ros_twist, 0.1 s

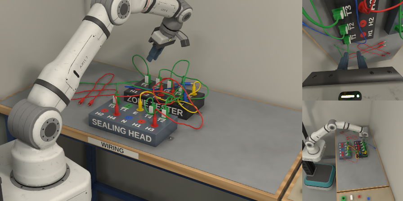R 696 184 166, -14 45 -88, -99 -15 8, 24. Base. Camera -534 -1001 805, 65 63 -43, 70 -71 2

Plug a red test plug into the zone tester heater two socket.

twist: {linear: {x: -0.080, y: 0.058, z: 0.007}, angular: {x: -0.61, y: 0.20, z: -0.44}}
gripper: {position: 0.024}
cmd_vel: {linear: {x: 0.000, y: 0.000}, angular: {z: 0.00}}
